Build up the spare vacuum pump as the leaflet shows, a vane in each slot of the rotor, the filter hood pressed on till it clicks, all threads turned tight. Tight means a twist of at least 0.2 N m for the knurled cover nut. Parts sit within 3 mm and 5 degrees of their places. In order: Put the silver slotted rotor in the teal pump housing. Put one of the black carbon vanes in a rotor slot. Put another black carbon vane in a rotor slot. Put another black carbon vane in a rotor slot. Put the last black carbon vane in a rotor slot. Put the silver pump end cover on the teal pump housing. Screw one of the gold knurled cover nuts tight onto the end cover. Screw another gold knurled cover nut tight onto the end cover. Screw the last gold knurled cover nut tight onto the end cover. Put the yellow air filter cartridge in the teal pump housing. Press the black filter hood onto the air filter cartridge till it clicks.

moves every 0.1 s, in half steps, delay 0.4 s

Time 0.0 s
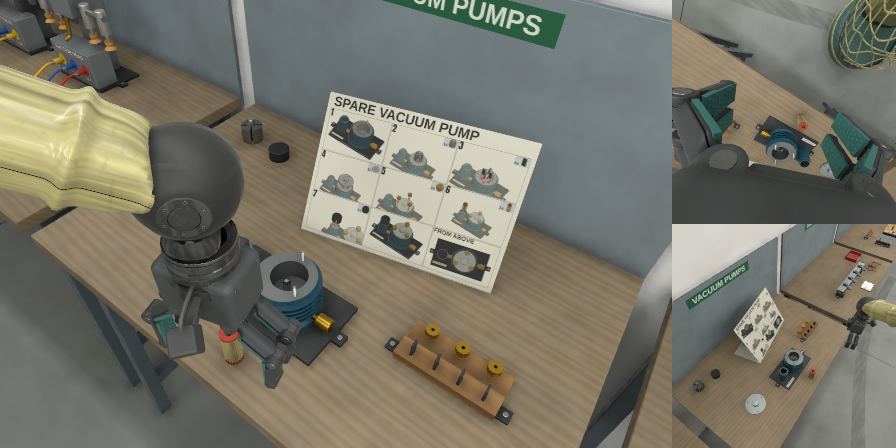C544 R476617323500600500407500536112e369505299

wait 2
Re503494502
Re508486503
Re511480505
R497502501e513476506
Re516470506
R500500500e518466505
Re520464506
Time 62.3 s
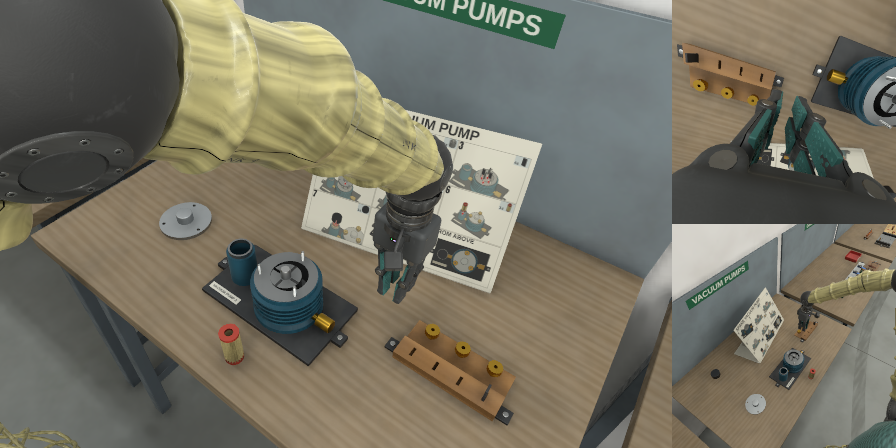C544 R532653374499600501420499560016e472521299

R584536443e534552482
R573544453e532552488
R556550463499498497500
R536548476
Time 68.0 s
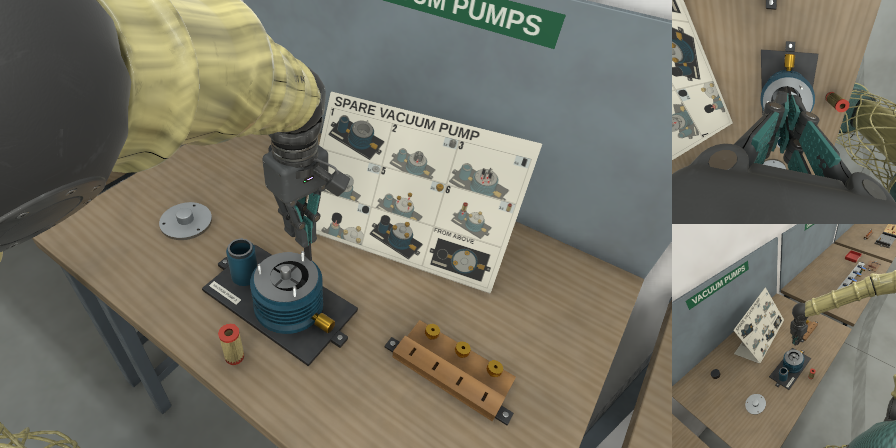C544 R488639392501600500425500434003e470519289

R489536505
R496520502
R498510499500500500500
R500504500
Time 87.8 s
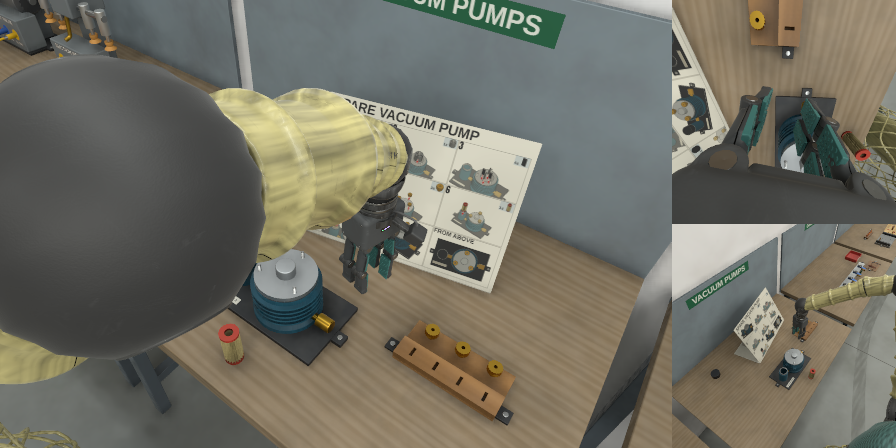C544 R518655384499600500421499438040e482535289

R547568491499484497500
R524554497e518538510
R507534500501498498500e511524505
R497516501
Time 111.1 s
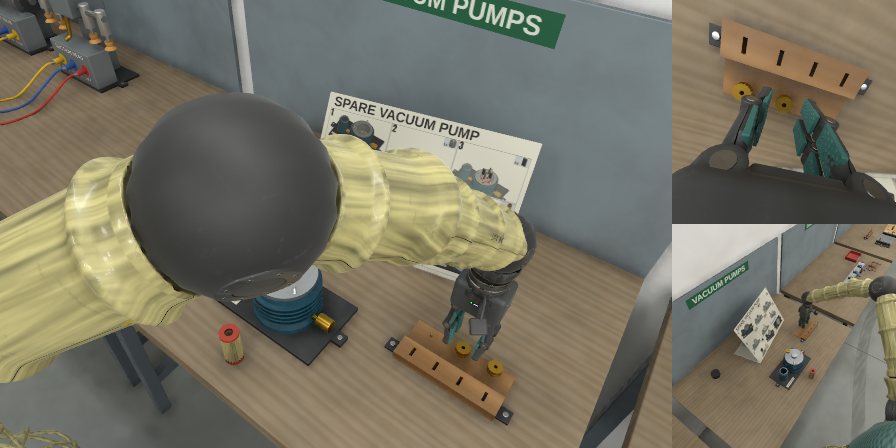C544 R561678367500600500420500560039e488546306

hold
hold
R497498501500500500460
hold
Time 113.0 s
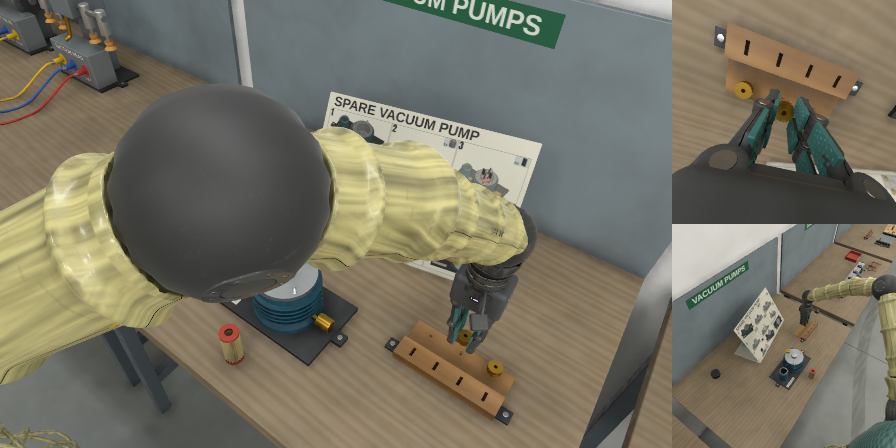C544 R560674366500600500418500558020e486542303

R403460533499484502500e460450499
R400468534499484502500e462456503
R399474536499484502500e463460504
R397480534499484502500
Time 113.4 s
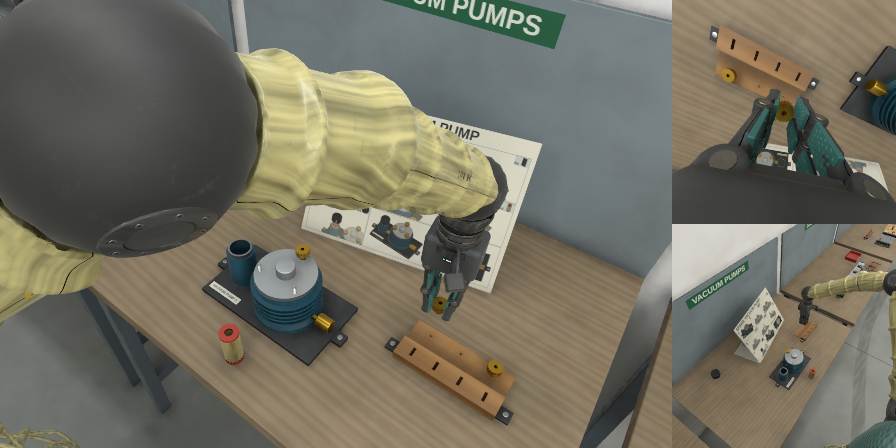C544 R545656372500600500412500547020e478529300

R399482536501486503500
R398488537502486501500
R398490537500484500500e469470518
R396496536499484502500
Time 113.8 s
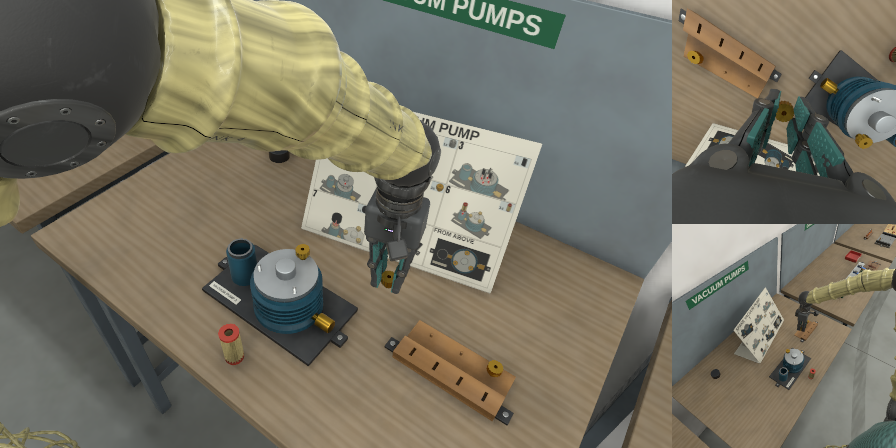C544 R523649379501600500407501536020e469518300

R396500536501484503500
R399508536501484503500
R404514534500486500500
R423522528500490500500e484492538
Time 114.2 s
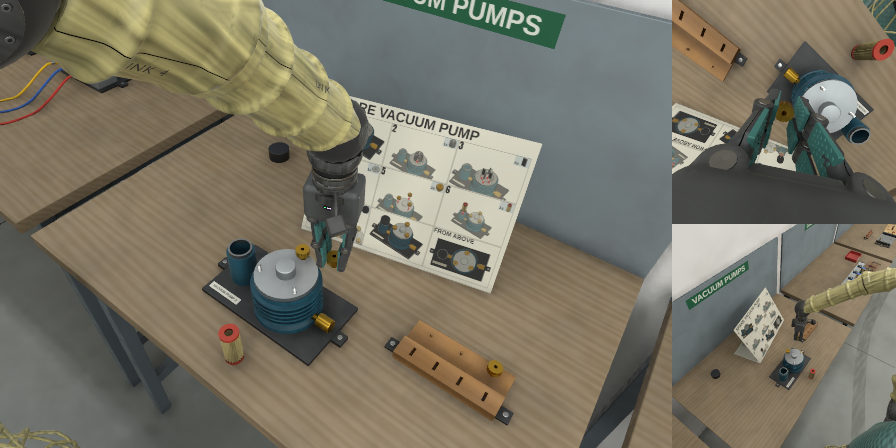C544 R501646387501600500403501525020e461511304

R443526520
R469524510
R488518504
R496510502
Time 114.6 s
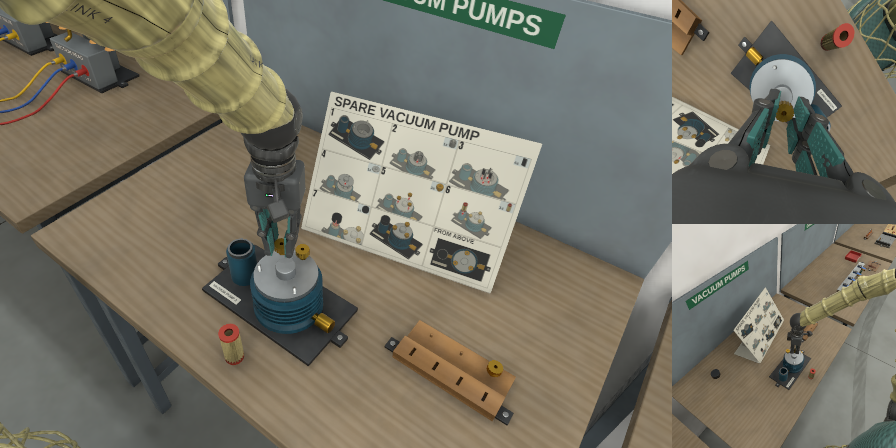C544 R479647395501600500401501514020e454505313

hold
R500500500
hold
hold
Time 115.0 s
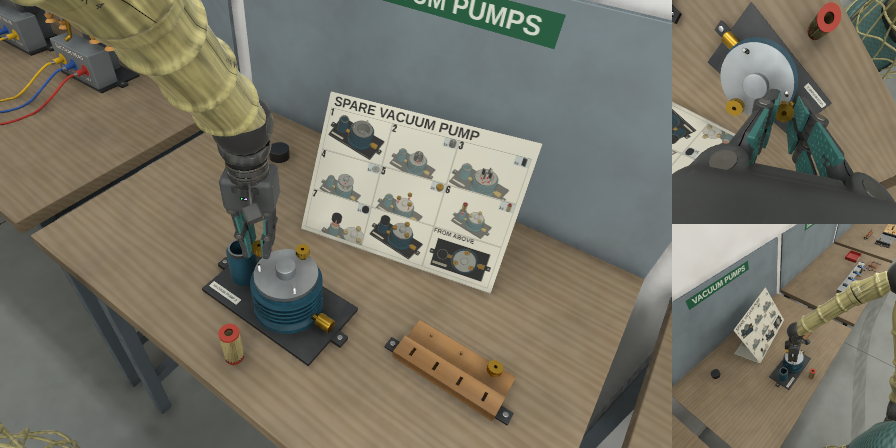C544 R471652397500600500401500512020e453506319

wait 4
R499500497
R499502494
R498502492
R498502489
R498502489
R498502489
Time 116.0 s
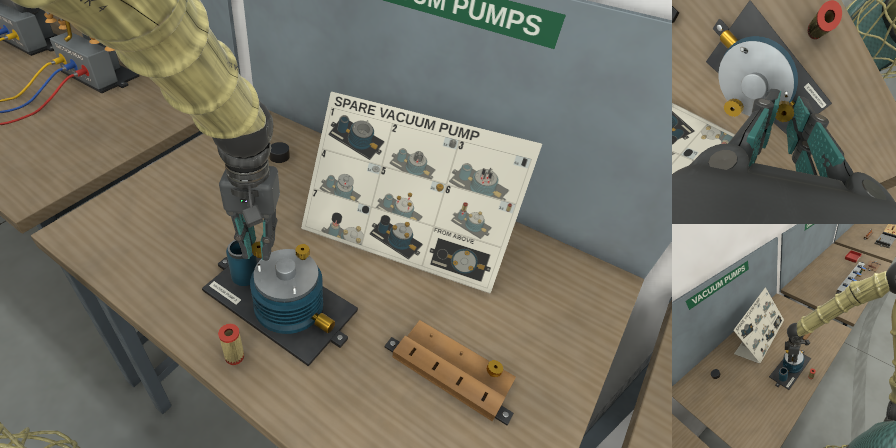C544 R471653397500600500401500512020e453506319

R498502492
R499504497
R500508500
R499508502
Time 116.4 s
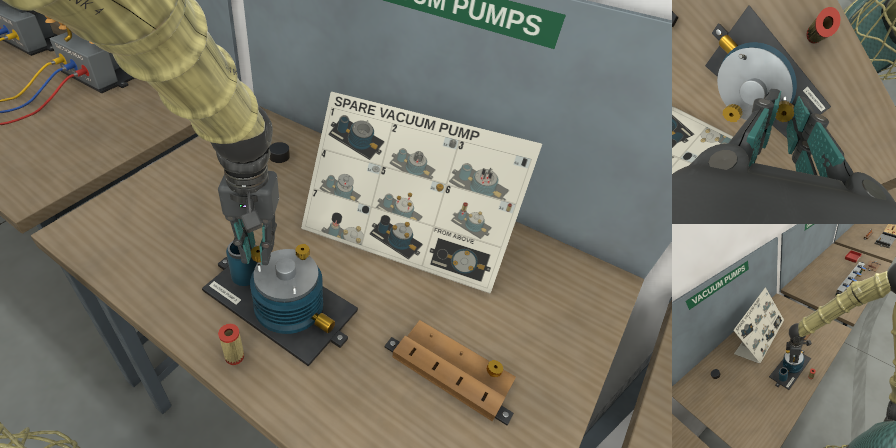C544 R471654395500600500401500512020e453506318

R499508502
R500510500
R500510500
R500510500
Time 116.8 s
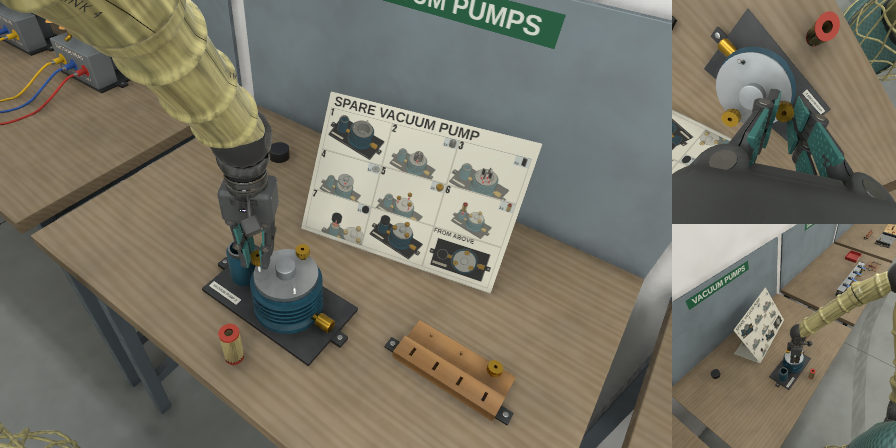C544 R471655394500600500401500512020e453506318

R498508499
hold
R500498500
hold
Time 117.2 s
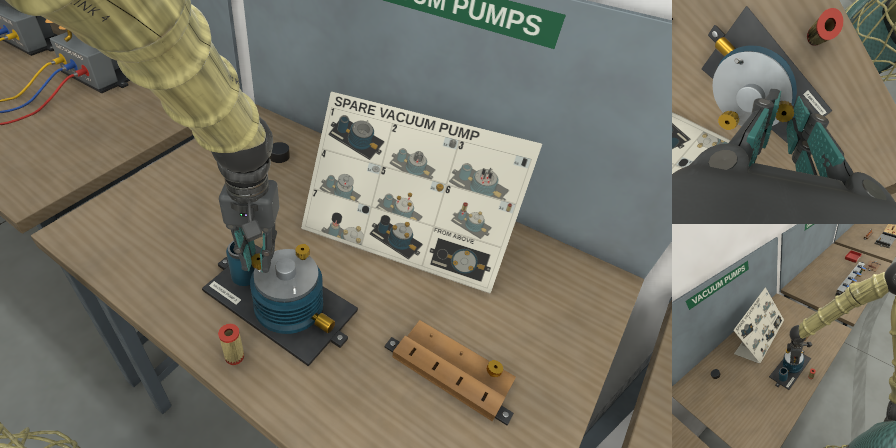C544 R471657394500600500401500512020e454507320

hold
hold
hold
hold
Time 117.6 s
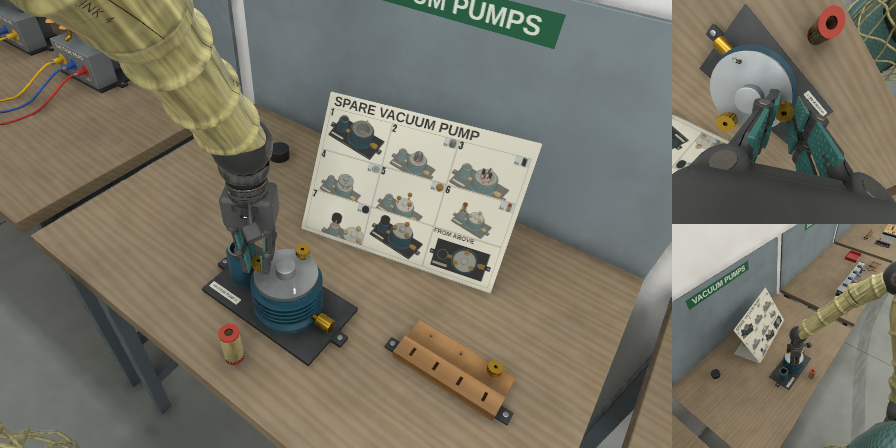C544 R471658394500600500401500512020e454507321

R498500499500500500510
R498500499500500500508
hold
R500498500
hold
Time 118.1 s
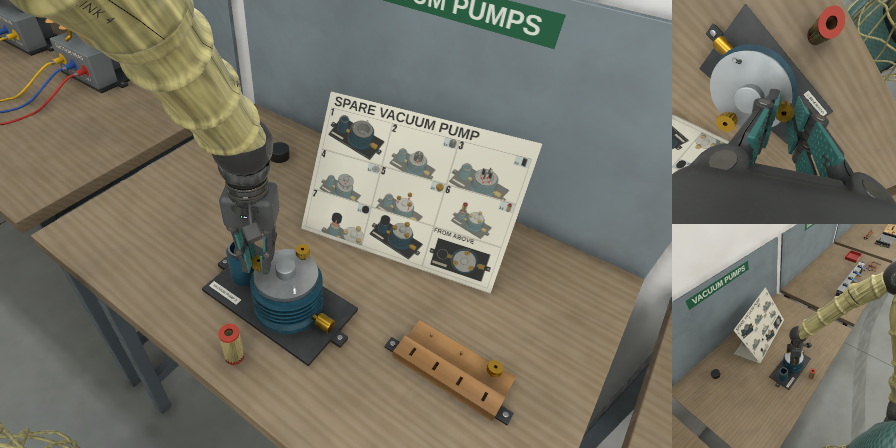C544 R471658394500600500401500512020e454507321

hold
R493502500
R487504498
R488502482
R491500463
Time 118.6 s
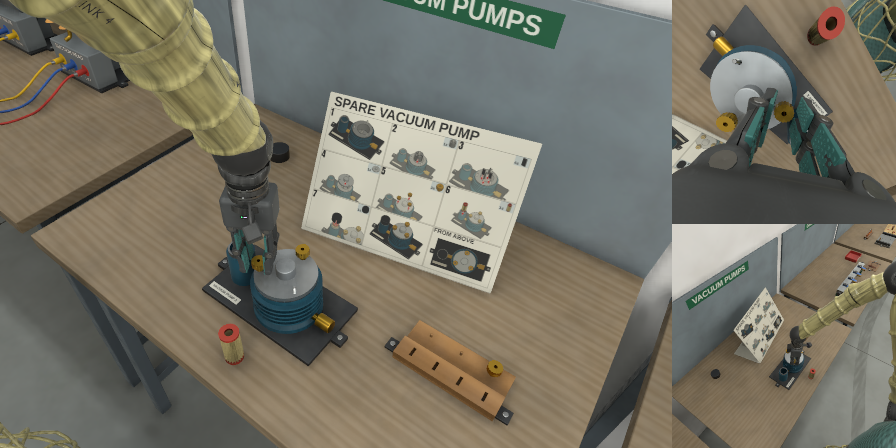C544 R471658394500600500401500512029e454507320

R502500465
R514500486
R518500520
R514502543
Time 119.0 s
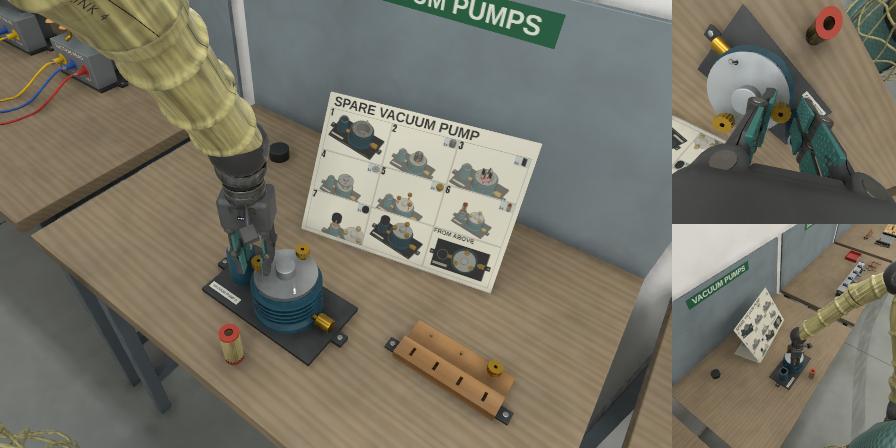C544 R470658393501600500401501512030e453506320

R513502552
R511500551
R496500534
R485500512
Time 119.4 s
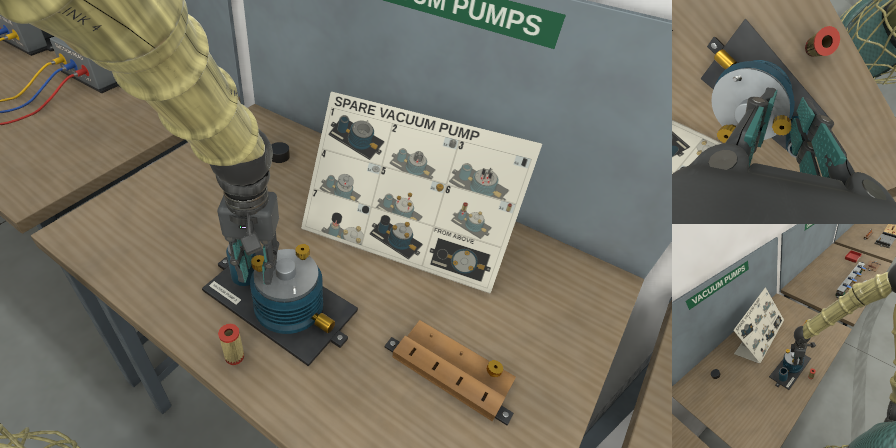C544 R471658389500600500401500512030e454507318

R481500482e492490490
R486498459e496490471
R487498448
R488498451
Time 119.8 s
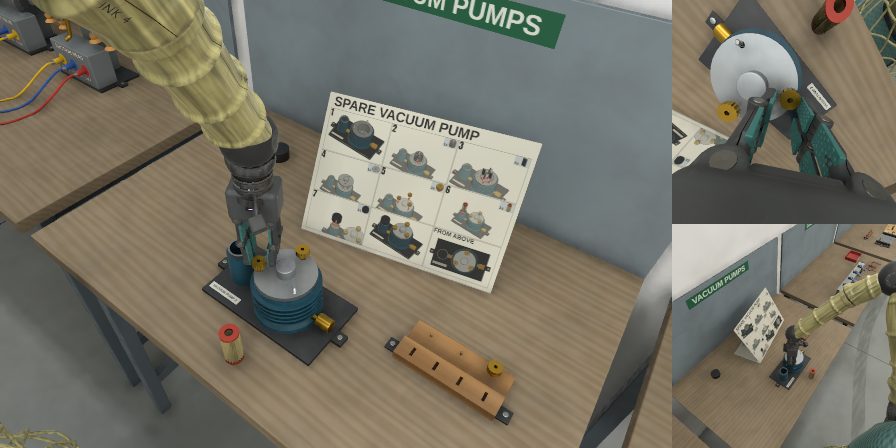C544 R472658399499600499401499512029e455509324

R501498467
R515498488
R518500517
R514502541
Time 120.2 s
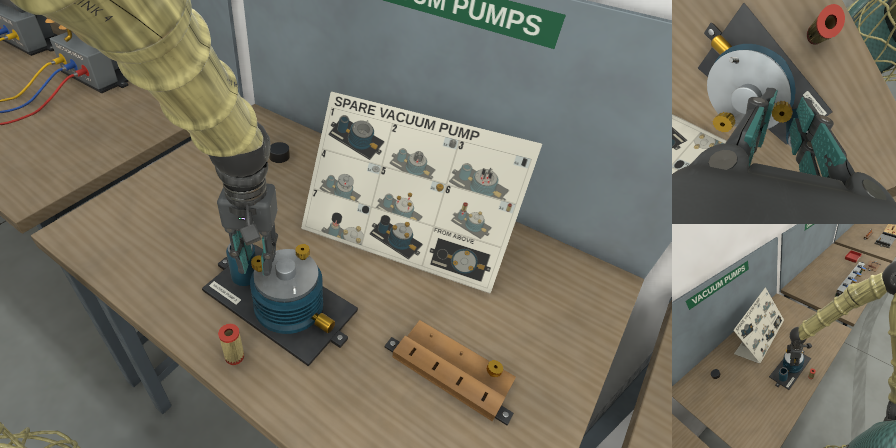C544 R470659393501600500401501512030e453506320

R514502555
R510500553
R496500534501500498500
R485500512
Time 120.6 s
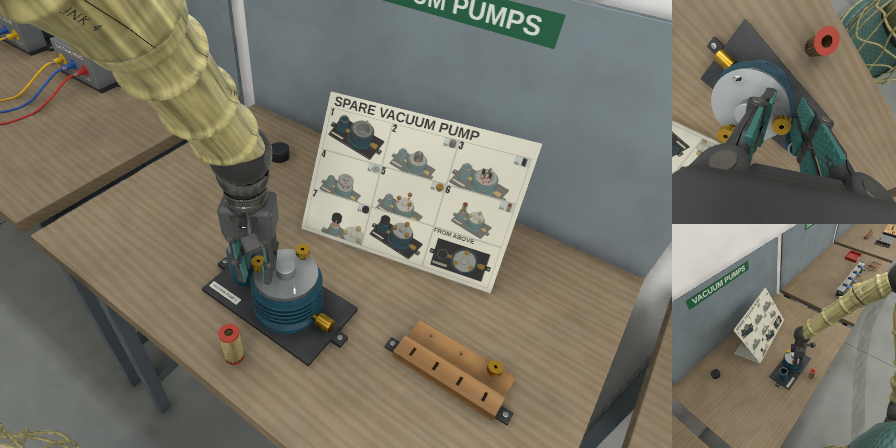C544 R471658390500600500401500511030e454507318

R481500482
R486498459
R487498448e499488463
R489498449e501490462
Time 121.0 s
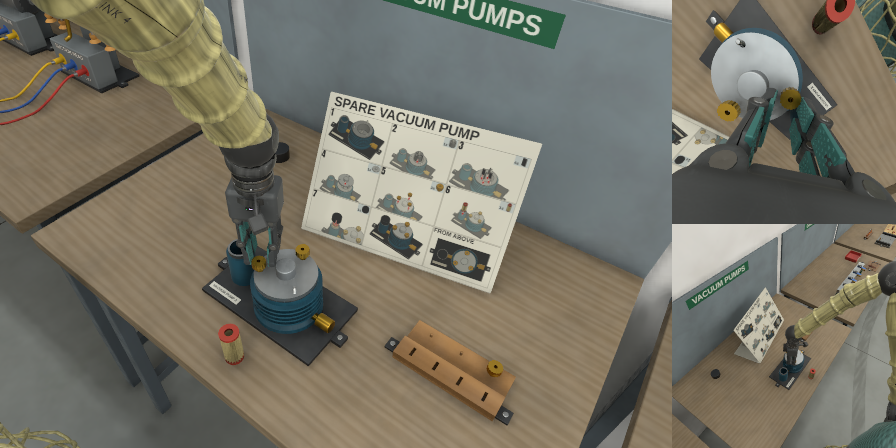C544 R472658399499600499401499512029e455509324

R504498466e506498470
R514498490e511508483
R517500518e514512505
R514500541
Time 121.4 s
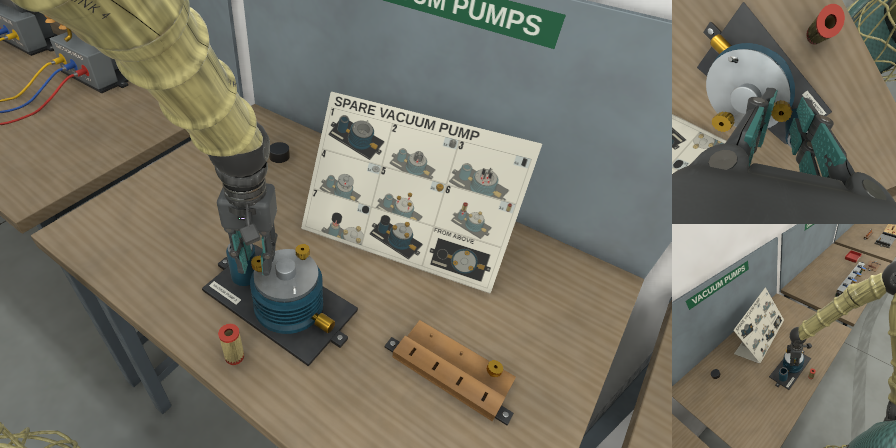C544 R470659393501600501401501511030e453506321

R513500552
R511502551
R496500534
R485500512
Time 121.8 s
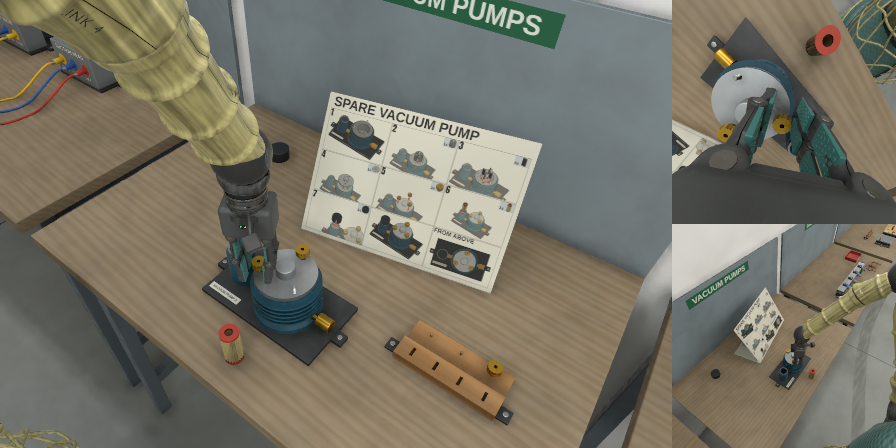C544 R471658390500600500401500511030e455507317

R482500483
R485498461
R484498448
R488498451
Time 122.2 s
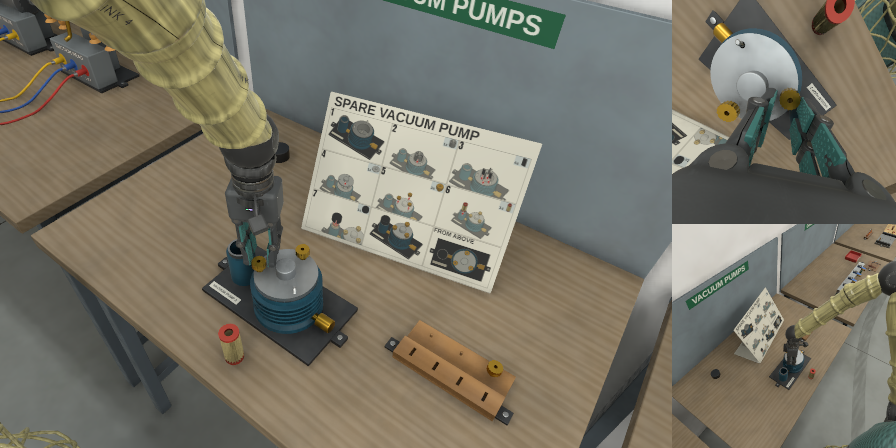C544 R472658399499600499401499512029e455509324

R497498472
R503498495e512508486
hold
hold
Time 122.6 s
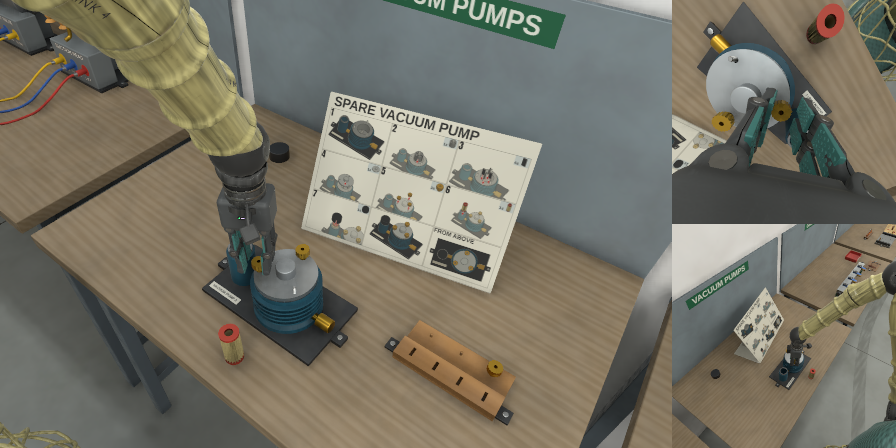C544 R470659393501600501401501511030e452506321

hold
hold
hold
hold
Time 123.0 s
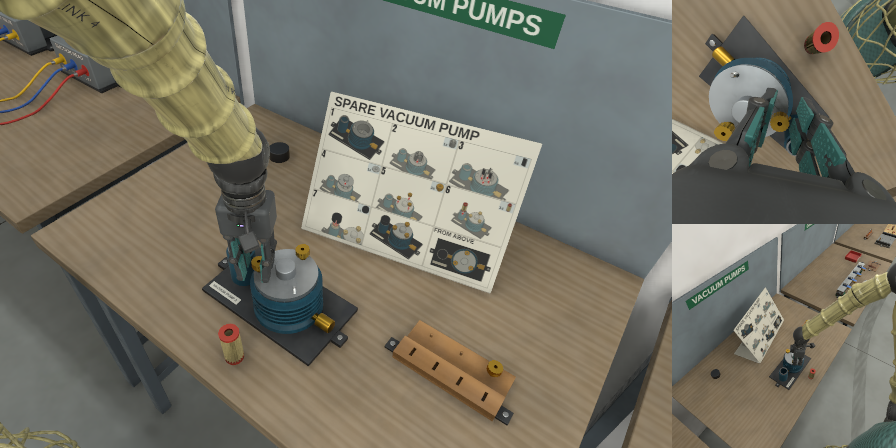C544 R470658390500600500401500512029e453506318

hold
R500500500
hold
R502500501
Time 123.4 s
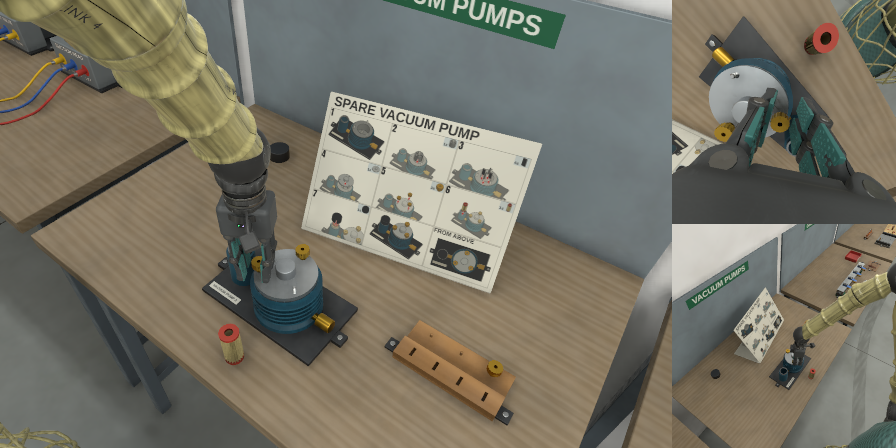C544 R470658390500600500401500512029e453506318

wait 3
R503500495
R509500494
R513500513
R514500536
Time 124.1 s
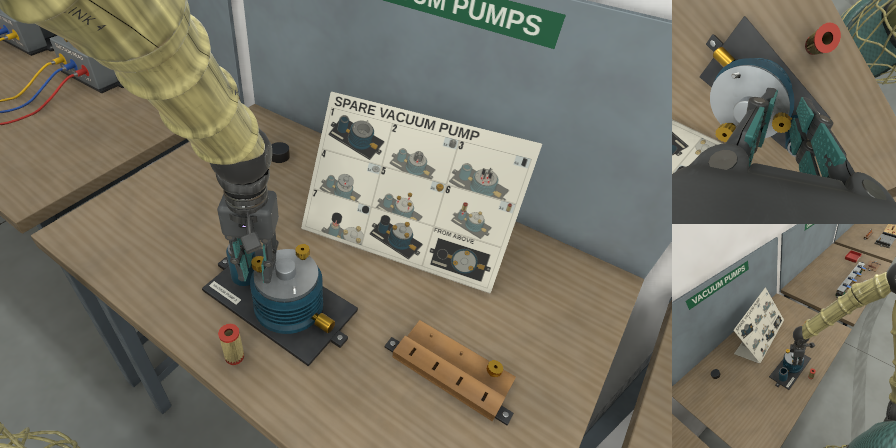C544 R471659390500600500401500512029e454506318

R514500551
R511500551
R498500535
R487500513
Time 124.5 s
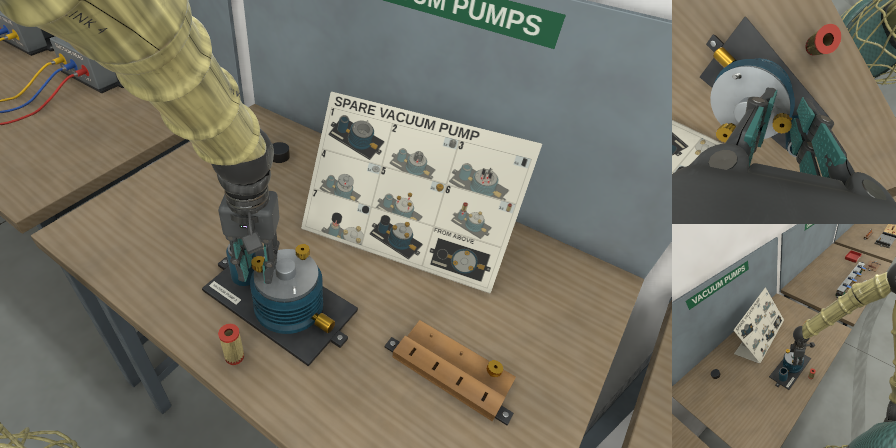C544 R471659391499600500401499511030e455507318

R482500483
R486498459
R485498447e497488464
R490498450e501490462
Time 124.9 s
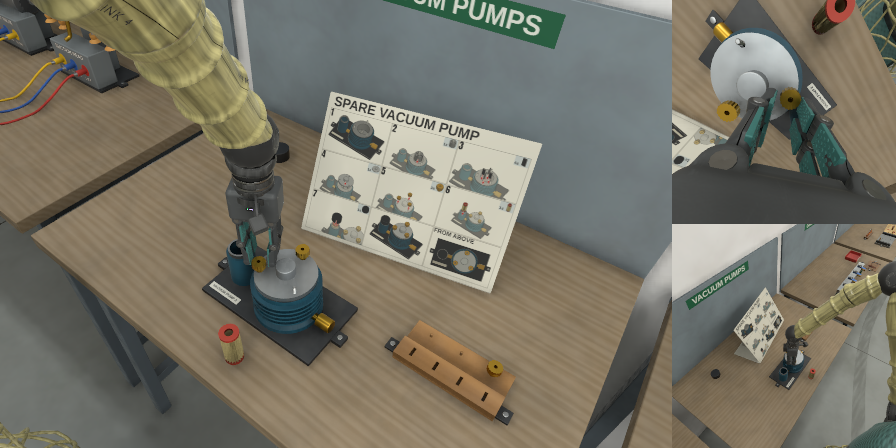C544 R472659399499600499401499512029e455509324

R504498466e505498472
R515498488e511506483
R517500518e514512505
R515502542
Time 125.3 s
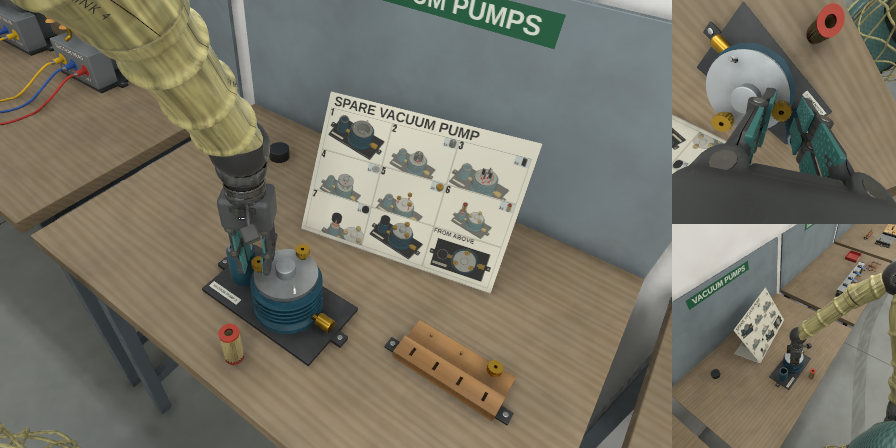C544 R470659393501600500401501511030e453506321

R515502553
R511500551
R498500535
R485500512
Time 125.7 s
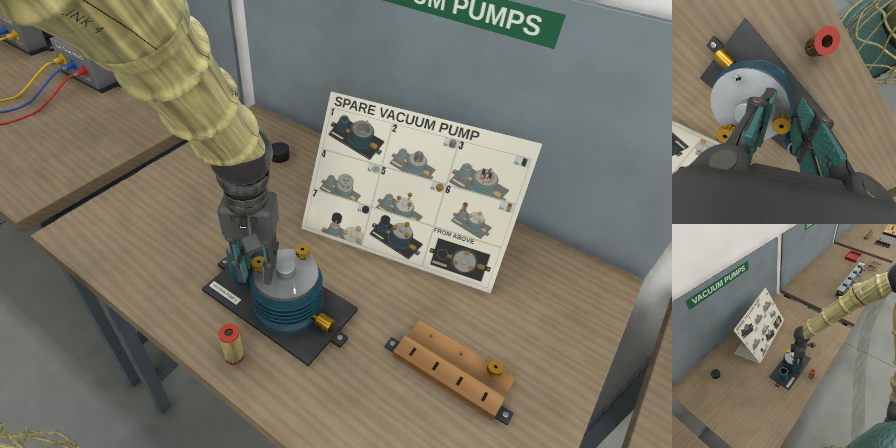C544 R471658390500600500401500511030e455507317

R482500483
R486498459
R487498448
R489498449
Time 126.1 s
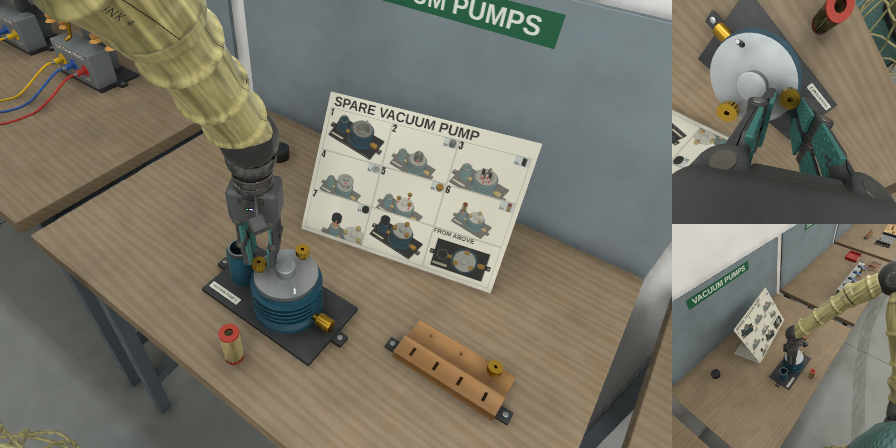C544 R472659399499600499401499512029e455509324

R504498466
R515498488
R519498518e517514500
R514500541e514516522
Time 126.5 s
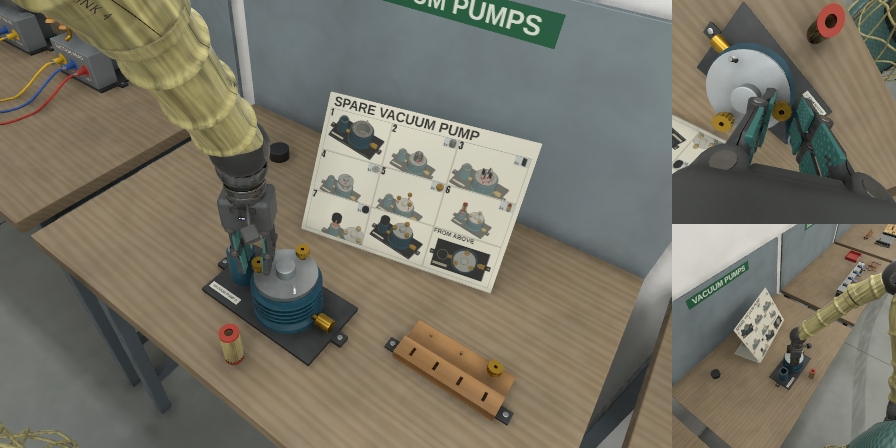C544 R470659393501600500401501511030e453506321

R513500552e508514534
R511502551e501512537
R497502537e493502529
R487500513
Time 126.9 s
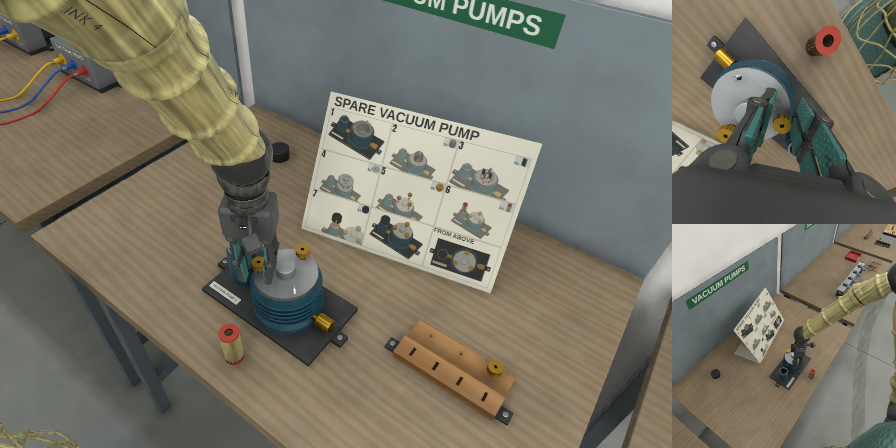C544 R471659390500600500401500511030e454507318

R482500483
R486498459
R487498448
R488498451
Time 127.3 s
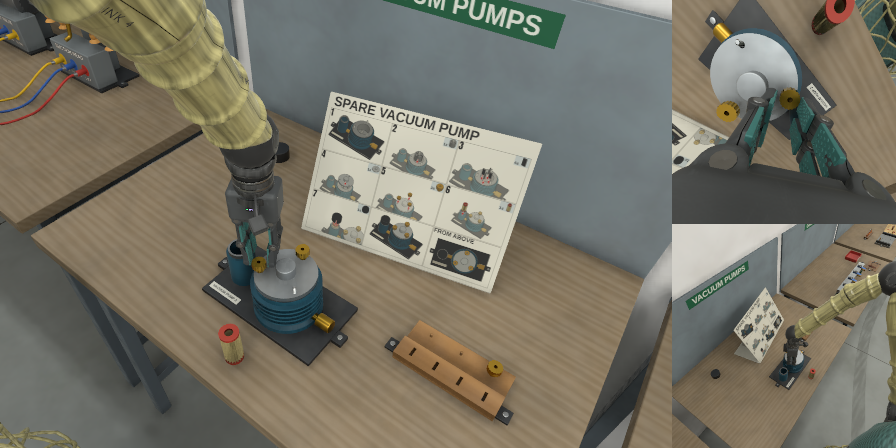C544 R472659399499600500401499512029e455509324

R496498471
R503498492
R505498503
hold
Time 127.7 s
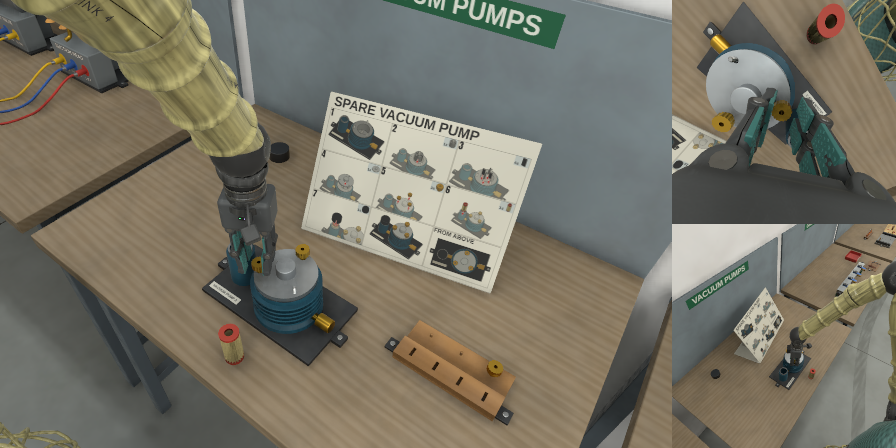C544 R470659393501600501401500511030e453506321

hold
hold
hold
hold
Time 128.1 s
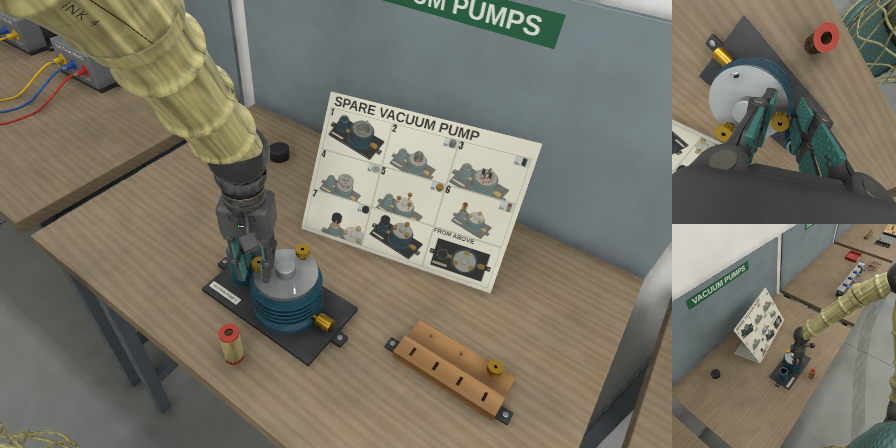C544 R471658390500600500401500511029e453506318

R504500493
R508500491
R509500511
R513500535
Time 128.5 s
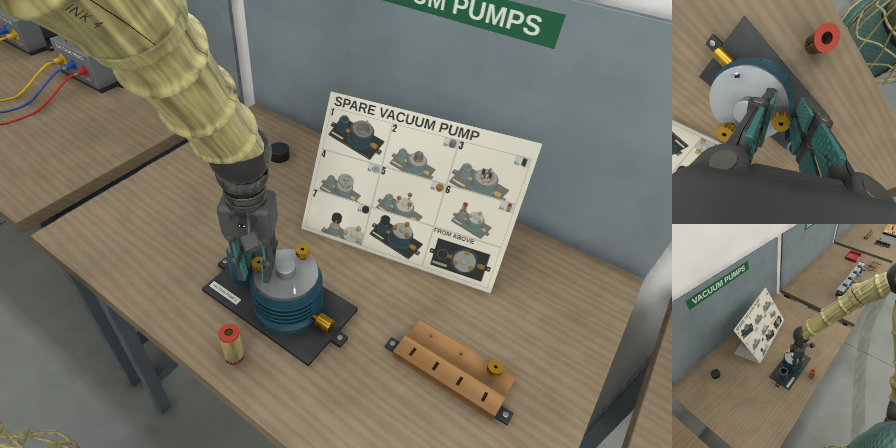C544 R471659390500600500401500512029e453506318

R513500552e508514532
R511502556
R497502537
R484502516
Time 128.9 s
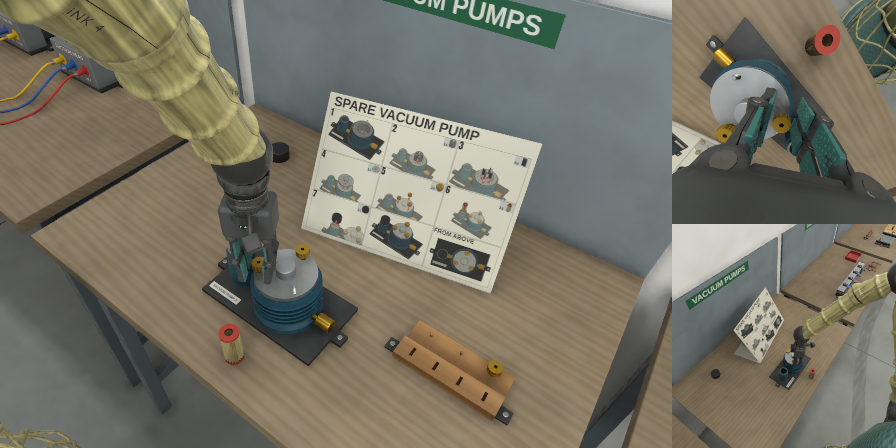C544 R471659390499600500401499511030e454507318

R480500484
R486496459
R485496447
R486498445
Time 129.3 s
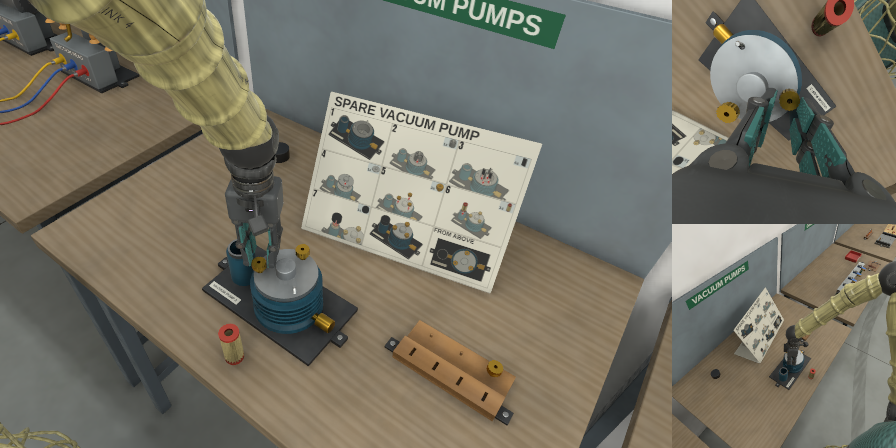C544 R472659399499600499401499511029e455509324

R495498468
R501500491
R503500502
hold
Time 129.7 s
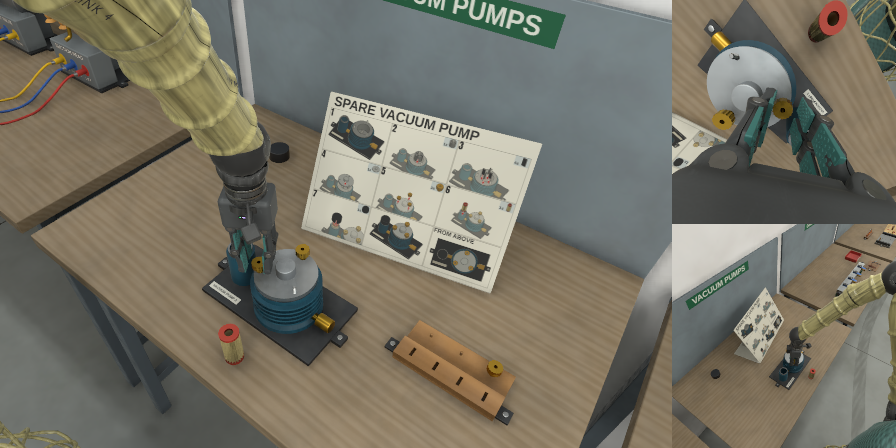C544 R470659395501600501401501511030e453506321

hold
hold
R500498500500500500471
hold
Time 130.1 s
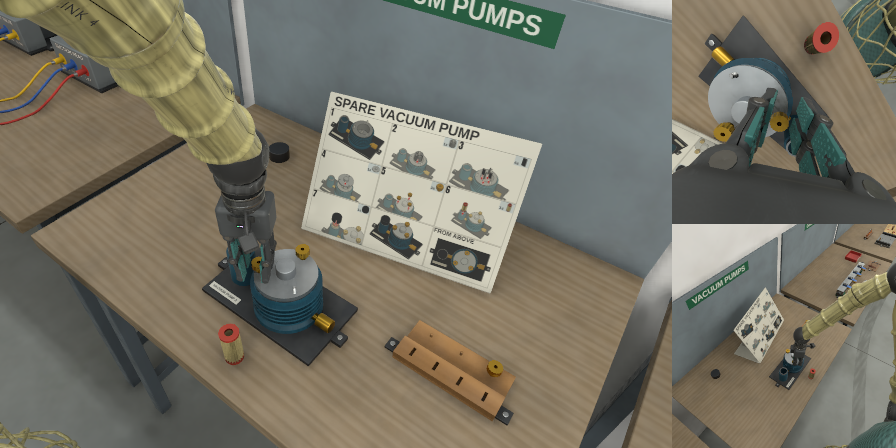C544 R470659390500600500401500511029e453506318

hold
hold
R498500499500504500500
R497500501500518500500
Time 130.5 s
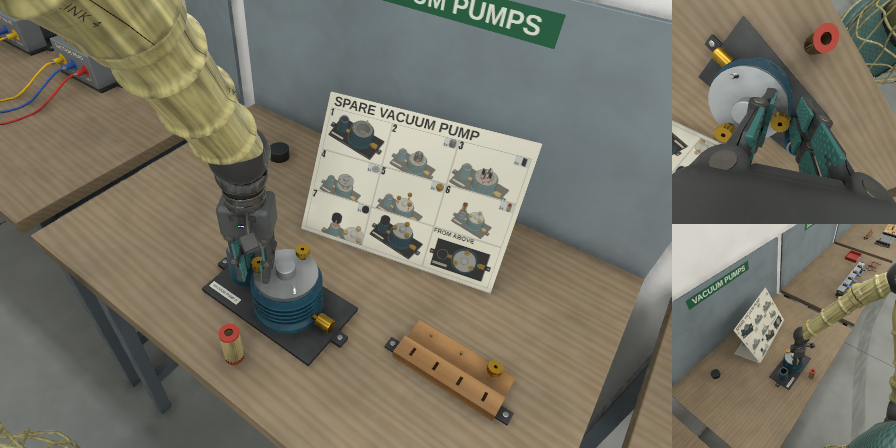C544 R470659390500600500401500512028e453506318

R494500501500532500500e482490519
R494500501500530500500
R496500502500522500500
R497500501500518500500
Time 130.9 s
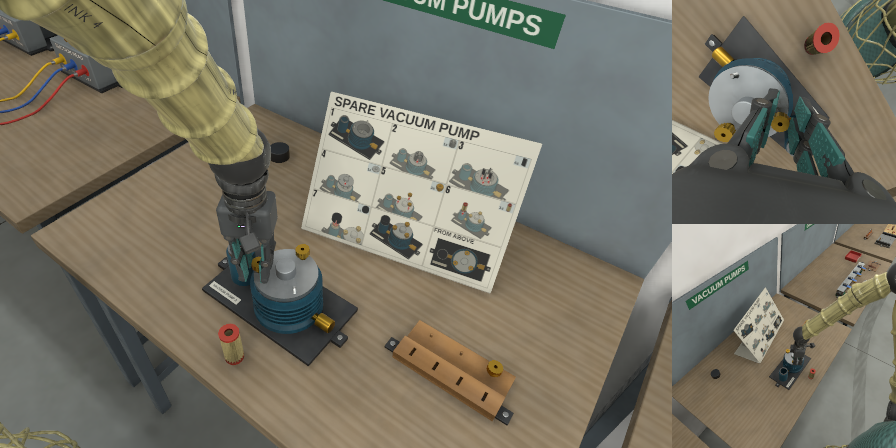C544 R470659390500600500401500513023e453506318

R497500501500516500500
R497500501498516499500
R497500501498516499500
R497500501500516500500
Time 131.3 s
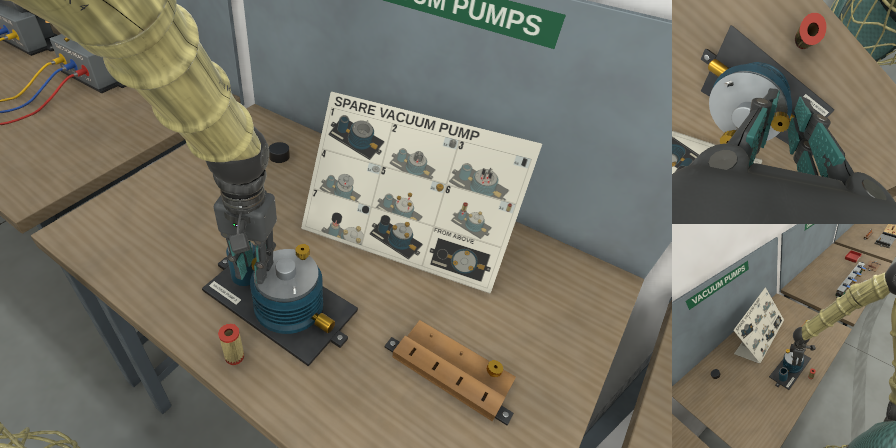C544 R470659390500600500405500530024e450504321

R497500501500516500500
R497500501500516500500
R497500501500516500500
R497500501500516500500
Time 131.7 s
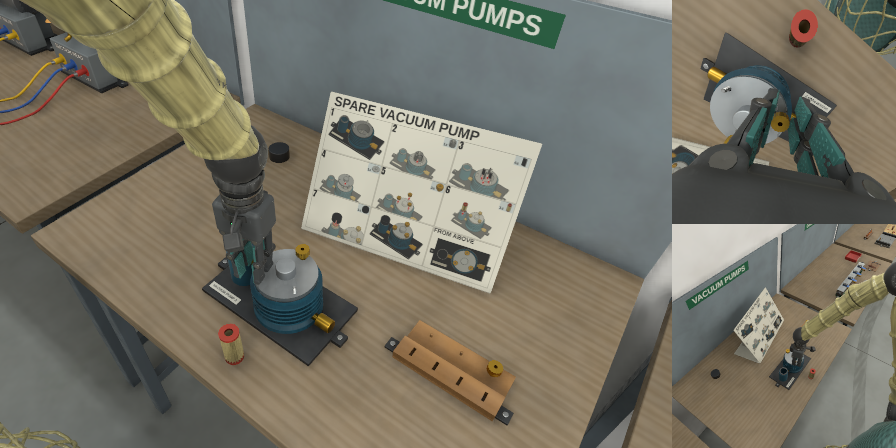C544 R469659390500600500408500539024e448503324

R497500501500518500500
R496500502500526500500e487494515
R497500505498534499500
R497500505498540499500
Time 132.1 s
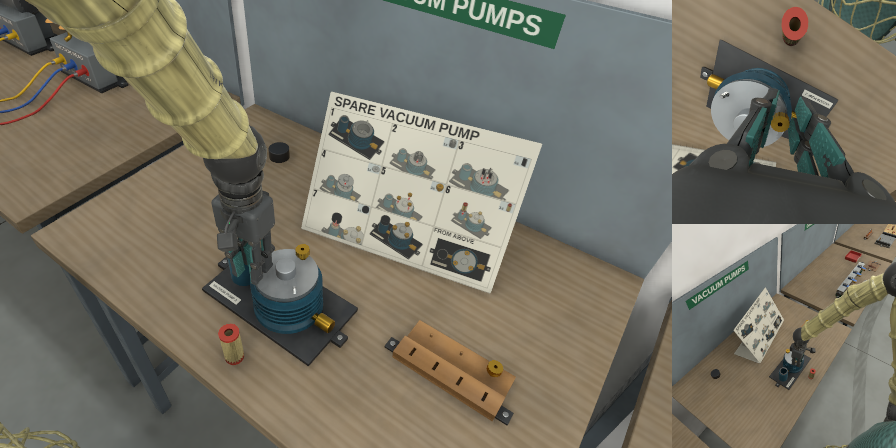C544 R469659390500600500412500547025e446502325

R497500505501538498500
R496500502501524498500
hold
hold
